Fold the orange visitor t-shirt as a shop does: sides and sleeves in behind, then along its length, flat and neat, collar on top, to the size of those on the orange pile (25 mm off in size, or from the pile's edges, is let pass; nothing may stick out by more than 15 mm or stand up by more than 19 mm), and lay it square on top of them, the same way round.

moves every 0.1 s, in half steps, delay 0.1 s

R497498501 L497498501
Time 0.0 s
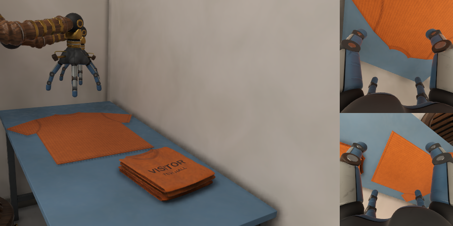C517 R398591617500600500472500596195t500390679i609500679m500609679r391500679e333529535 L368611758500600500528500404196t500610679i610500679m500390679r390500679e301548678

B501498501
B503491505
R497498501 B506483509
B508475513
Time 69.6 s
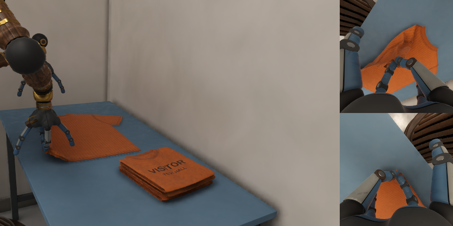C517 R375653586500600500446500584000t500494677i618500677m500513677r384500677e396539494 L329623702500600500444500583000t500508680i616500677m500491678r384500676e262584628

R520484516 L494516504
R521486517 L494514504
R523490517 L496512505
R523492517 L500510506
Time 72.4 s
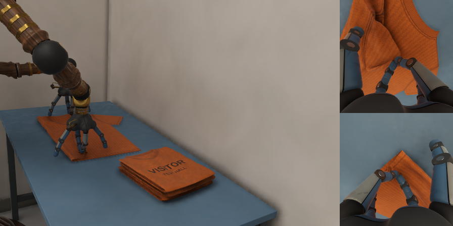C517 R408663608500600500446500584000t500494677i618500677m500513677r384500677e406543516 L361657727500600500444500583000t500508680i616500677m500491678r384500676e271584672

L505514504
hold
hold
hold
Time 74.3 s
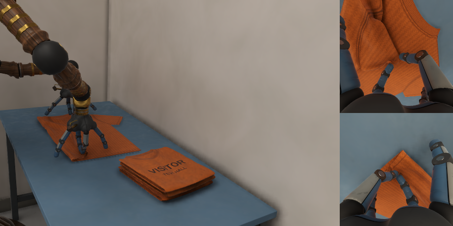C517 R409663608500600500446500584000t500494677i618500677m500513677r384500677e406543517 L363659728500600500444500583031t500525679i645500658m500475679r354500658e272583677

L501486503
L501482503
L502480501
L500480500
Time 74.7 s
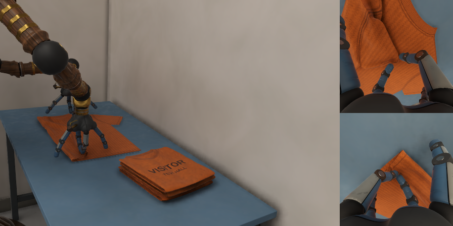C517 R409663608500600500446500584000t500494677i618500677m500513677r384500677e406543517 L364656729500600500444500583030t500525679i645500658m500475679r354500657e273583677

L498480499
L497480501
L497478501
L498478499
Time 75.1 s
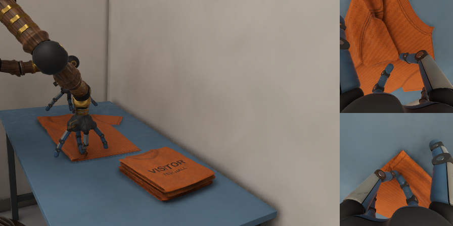C517 R409663608500600500446500584000t500494677i618500677m500513677r384500677e406543517 L364652729500600500444500583030t500525679i645500658m500475679r354500657e273583678

L498488499
hold
hold
hold
R496486499
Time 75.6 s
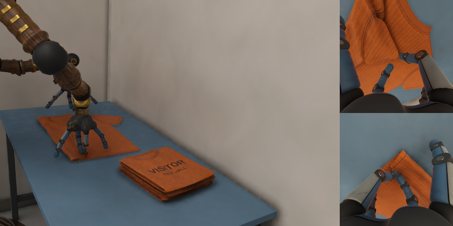C517 R409663608500600500446500584000t500494677i618500677m500513677r384500677e406543517 L364649729500600500444500583030t500525679i645500658m500475679r354500657e273583678

R493474497
R489470494
R488472491
R486472491
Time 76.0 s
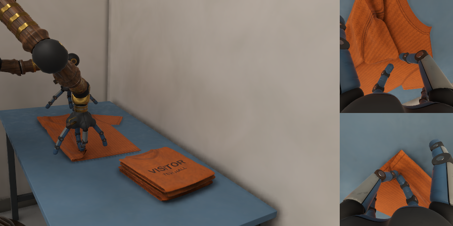C517 R407658607501600500446500584000t500494677i618500677m500513677r384500677e407541513 L364649729500600500444500583030t500525679i645500658m500475679r354500657e273583678

R483474489
R476474484499498502500
R468474482
R464476478
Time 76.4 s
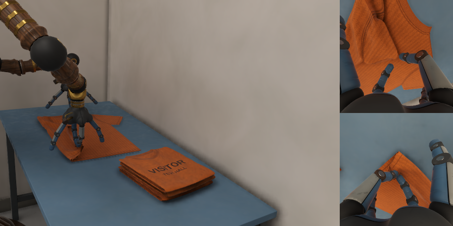C517 R403652604500600500445500584000t500494677i618500677m500513677r384500677e406538509 L364649729500600500444500583030t500525679i645500658m500475679r354500657e273583678

R461480474
R461486474
R462494475
R462498477
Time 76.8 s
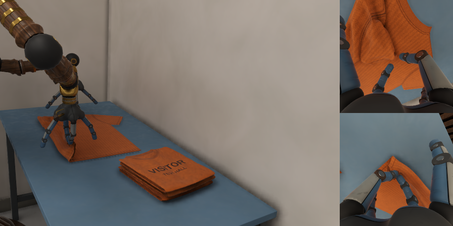C517 R396649599500600500445500584000t500494677i618500677m500513677r384500677e405537504 L364649729500600500444500583030t500525679i645500658m500475679r354500657e273583678

R460502476
R462504477
R465504478
R472506483
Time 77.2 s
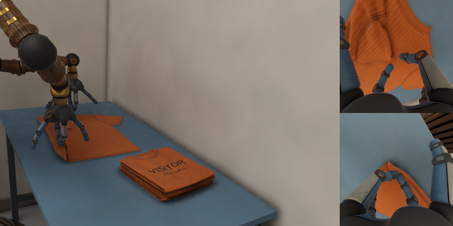C517 R388650594500600500445500584000t500494677i618500677m500513677r384500677e402537500 L364649729500600500444500583030t500525679i645500658m500475679r354500657e273583678

R480510486
R483516489
R485518490
R486516492
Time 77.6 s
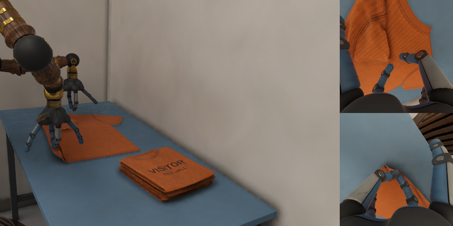C517 R383652591500600500445500584000t500494677i618500677m500513677r384500677e400538498 L364649729500600500444500583030t500525679i645500658m500475679r354500657e273583678

R491512495
R500504500
R506498507
R513494511
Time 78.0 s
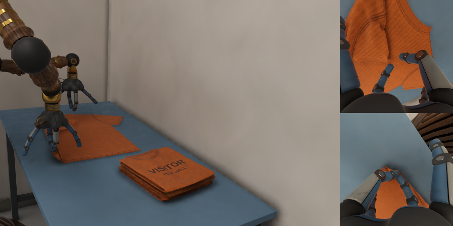C517 R382655590500600500445500584000t500494677i618500677m500513677r384500677e399539498 L364649729500600500444500583030t500525679i645500658m500475679r354500657e273583678

R520494514
R522496515
R521498517
R521498517e506506513
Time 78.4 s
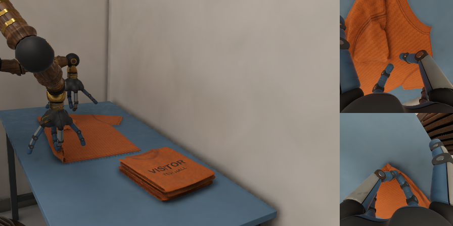C517 R386654593500600500445500584000t500494677i618500677m500513677r384500677e401539500 L364649729500600500444500583030t500525679i645500658m500475679r354500657e273583678

R523498517
R526502516
R528504517
R525504518
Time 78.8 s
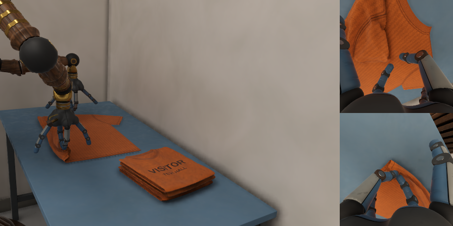C517 R392655596500600500445500584000t500494677i618500677m500513677r384500677e402539503 L364649729500600500444500583030t500525679i645500658m500475679r354500657e273583678

R523504517
R523506517
R522510515
R522512515
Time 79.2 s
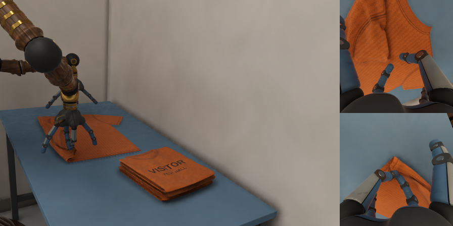C517 R398656600499600500445500584000t500494677i618500677m500513677r384500677e404540507 L364649729500600500444500583030t500525679i645500658m500475679r354500657e273583678

R520512514
R518512513
R518512513
R517512513
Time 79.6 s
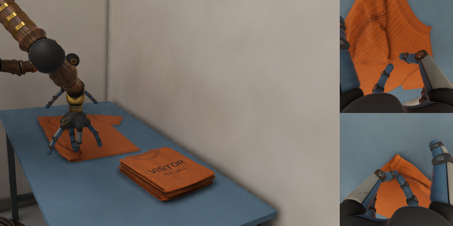C517 R403659604499600500445500584000t500494677i618500677m500513677r384500677e405541511 L364649729500600500444500583030t500525679i645500658m500475679r354500657e273583678

R515514510
R514514509
R512512509
R506506507
